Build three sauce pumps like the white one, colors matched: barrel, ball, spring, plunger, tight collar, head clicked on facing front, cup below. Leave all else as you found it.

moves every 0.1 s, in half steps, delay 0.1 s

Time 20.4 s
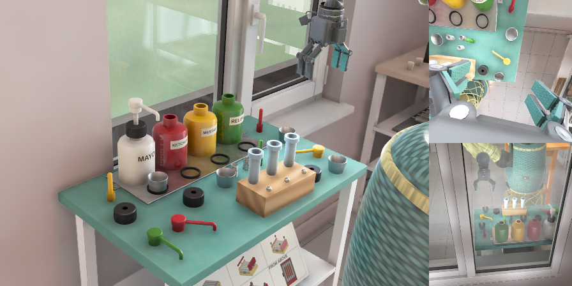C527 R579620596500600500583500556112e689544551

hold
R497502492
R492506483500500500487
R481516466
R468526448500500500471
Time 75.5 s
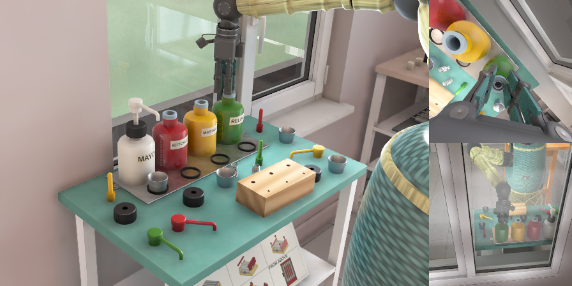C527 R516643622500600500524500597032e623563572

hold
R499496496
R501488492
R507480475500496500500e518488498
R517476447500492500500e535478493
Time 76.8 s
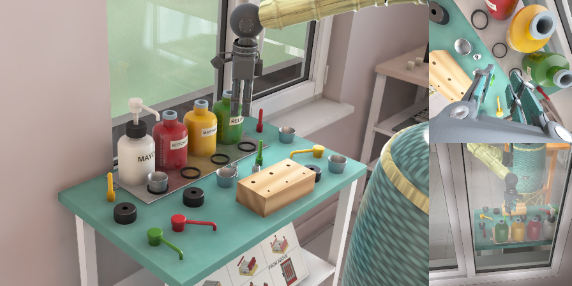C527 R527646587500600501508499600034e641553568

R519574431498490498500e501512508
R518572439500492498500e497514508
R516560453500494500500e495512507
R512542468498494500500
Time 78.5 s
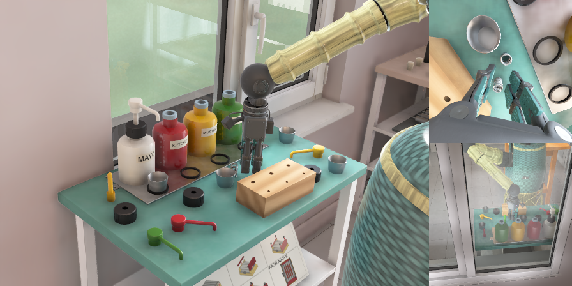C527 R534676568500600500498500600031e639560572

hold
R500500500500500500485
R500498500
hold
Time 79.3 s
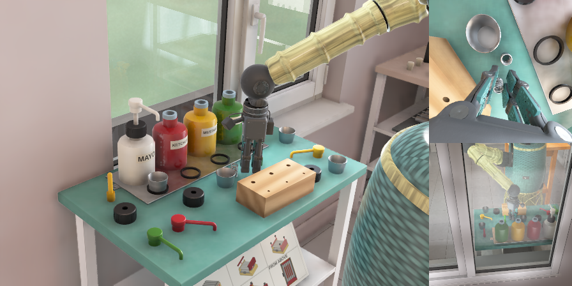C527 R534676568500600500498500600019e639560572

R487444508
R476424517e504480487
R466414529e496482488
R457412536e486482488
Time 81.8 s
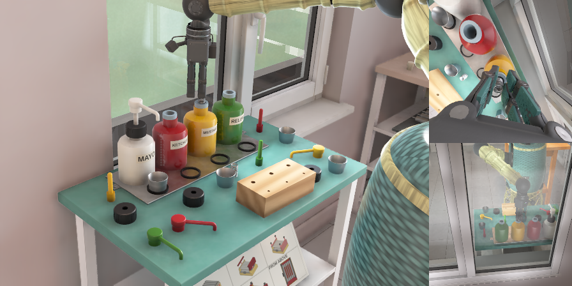C527 R496639600500600501498499600019e610560567

R500520500
R500512500
hold
hold
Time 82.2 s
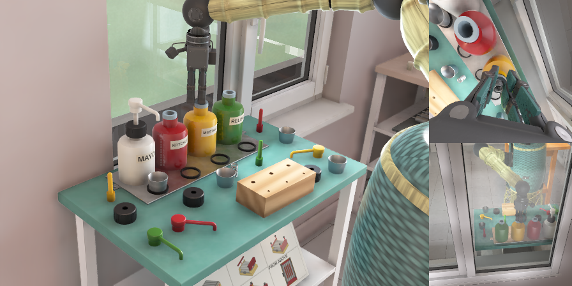C527 R496643600500600501498499600019e610562567

R500500498500500500512
hold
hold
R500498500
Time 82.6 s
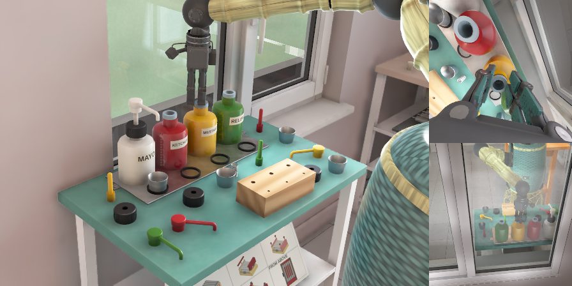C527 R496643600500600500498500600031e610562567

hold
R500492498500502500500
R503488495500506500500
R507486491500516500500e512492498
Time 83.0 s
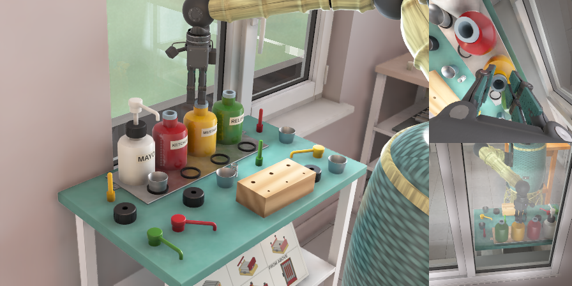C527 R496642600500600500500500600031e610561567

R512486486500524500500
R516488484500532500500
R518486481500536500500
R517488479500536500500
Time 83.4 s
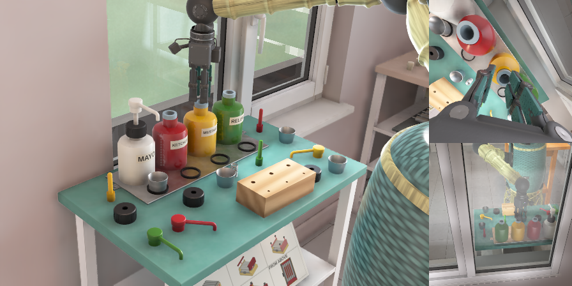C527 R499639597500600501519500598031e613558566

R520490481500538500500
R519494479498538500500e517478490
R517494479498536500503e517480492
R517498479500536500503e512480488
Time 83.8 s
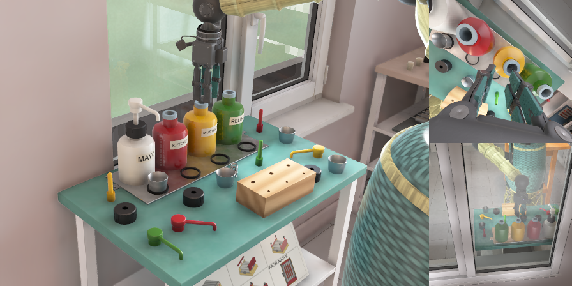C527 R503637593500600500545500589031e616552563

R517500479500538500500
R517504479500538500500
R518506481500536500500
R517510479500536500500
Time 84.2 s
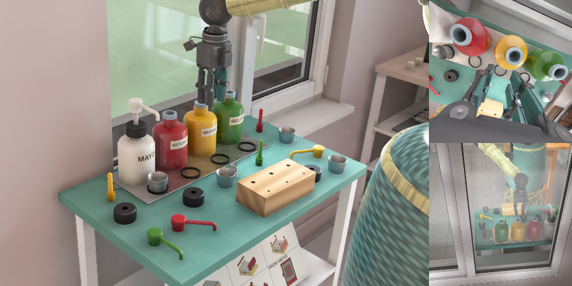C527 R507638589499600501568500573034e619547560

R517512479500536500500e509482489
R519516479498538500500
R520518481498538500500
R517520479500536500500
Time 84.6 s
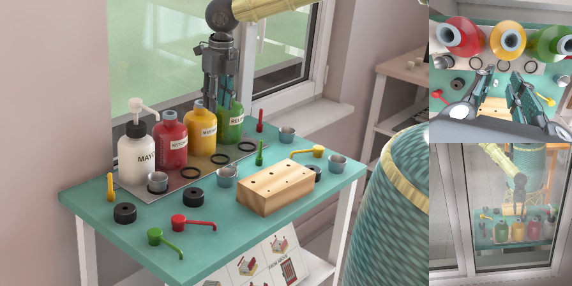C527 R511641585499600500586501551034e621543557

R517522479500536498500
R518528481500538498500e500486488
R518530481500538500500
R520532481500536500500
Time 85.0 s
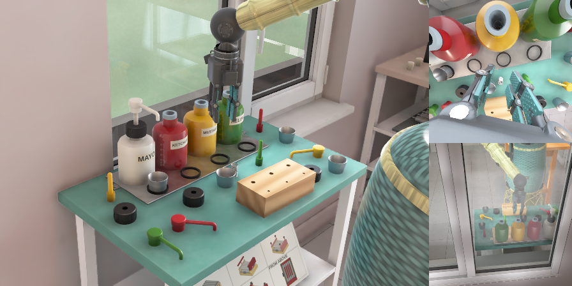C527 R514646581500600501597500526034e621539553

R517532479500536500500
R517536479500536500500
R517540479500538500500e490490487
R519542479498538500500e488492490
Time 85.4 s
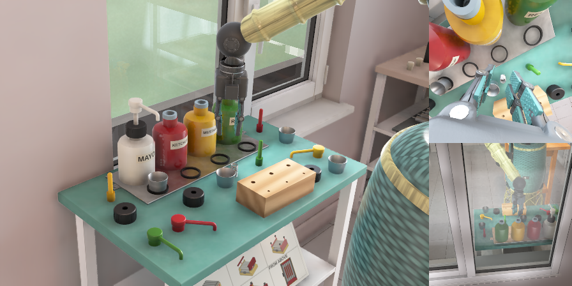C527 R518654576500600501600500499034e619535550

R520544481498536500500e484492486
R516542482500534500500e482492484
R516538482500530500500
R510528488500522500500
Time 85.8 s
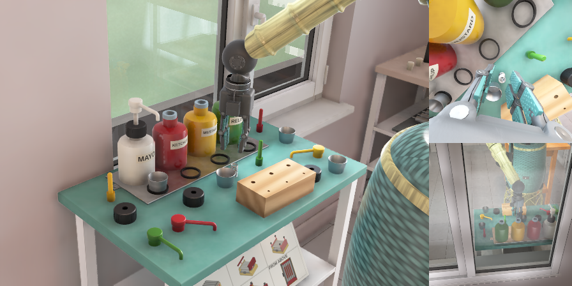C527 R522663572500600500596500472034e616534547

R507520493500516500500
R503510495
hold
hold
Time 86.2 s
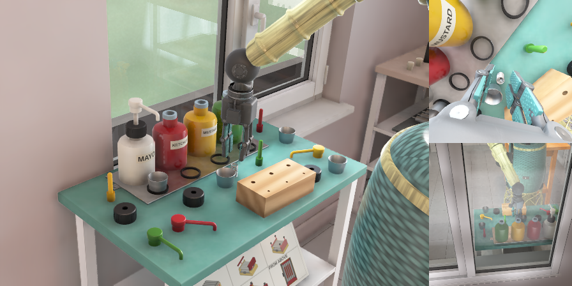C527 R523667571500600500593500463034e613533545

hold
R502508500500500500497
R504520501500500498500
R504534501
R500540500e483516510
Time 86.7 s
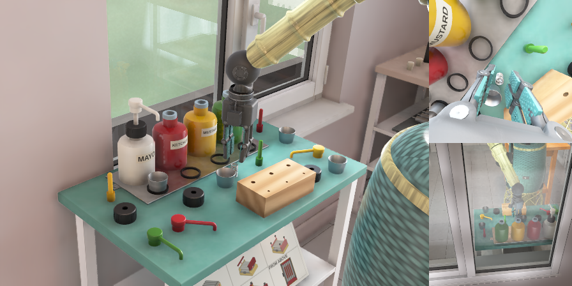C527 R524669571500600500593500463031e612533545

R500532498e487514510
R500518500e493508505
R500506500e498502502
R500502498
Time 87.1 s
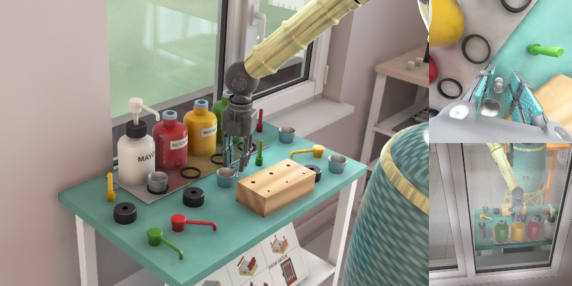C527 R524676571501600500593499463031e609536547

hold
R500500500500500500485
hold
hold
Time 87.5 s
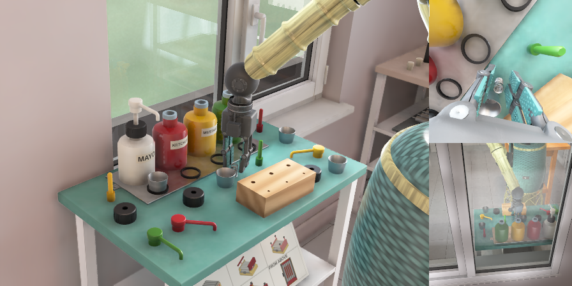C527 R524676571500600500593500463026e609536547

hold
R500498498
R500488498500500500496
R498474500
R490450503
